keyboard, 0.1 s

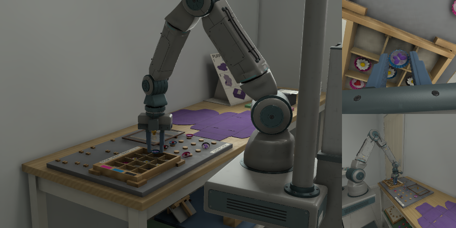R -52 509 1499, 0 100 -1, 99 0 -15, 31. Base. Camera 1374, 0 25 97, 100 0 0

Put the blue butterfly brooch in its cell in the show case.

> f3 w1 x1
